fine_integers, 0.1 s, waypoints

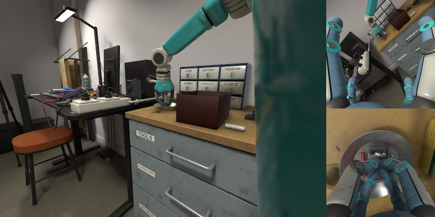R 511 -560 20, 14 -29 -95, -71 -69 10, 0, tips 0 -9 124, 6 0 123, 0 5 123, -9 0 123. L 432 128 244, -10 -99 -7, -100 10 2, 126, tips 0 73 123, 73 0 123, 0 -73 123, -73 0 123. Head -52 12. Camera 138 -73 136, 61 -77 -21, -78 -62 0
51056,-56050,1994,26850,-11126,3545,10,0,-879,12414,629,0,12258,0,471,12273,-907,0,12346,43181,12757,24440,11961,-12926,10911,12610,0,7274,12311,7282,0,12307,0,-7282,12307,-7281,0,12307,-8996,2135

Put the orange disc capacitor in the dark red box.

51034,-56074,1976,26800,-11226,3574,37,0,579,11567,-975,0,11152,0,-1142,11144,857,0,11247,43204,12764,24367,11957,-12933,10918,12610,0,7274,12311,7281,0,12307,0,-7282,12307,-7281,0,12307,-9014,2135
